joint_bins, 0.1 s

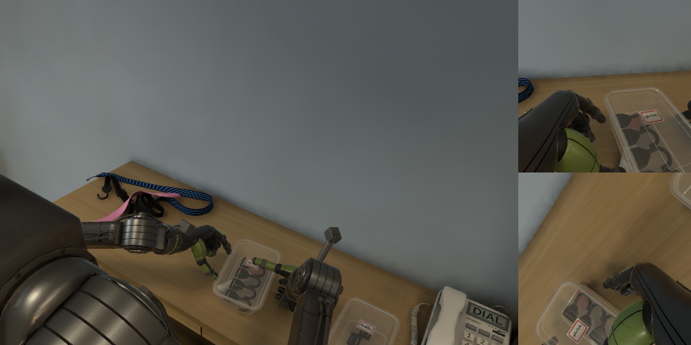R joints 15 30 -12 102 55 -74 99, 499 -167 861, 18 91 -37, 45 -41 -79, 96, tips 15 -14 122, 21 97 127, 4 104 125, -13 103 122, -28 104 102. L joints 31 21 -63 107 -2 -62 96, 477 -42 846, 21 -56 -80, -97 -22 -11, 42, tips 15 -8 125, 15 -86 125, 7 -43 74, -10 -41 65, -22 -39 59. Torso joints 436. Camera -91 -451 1535, 74 42 -53, 53 -85 6

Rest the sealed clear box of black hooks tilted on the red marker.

131 133 132 135 133 120 133 255 128 128 128 128 128 128 128 128 128 128 127 128 128 128 128 126 136 131 140 132 125 127 114 128 128 128 128 128 128 128 128 128 128 128 128 128 128 128 128
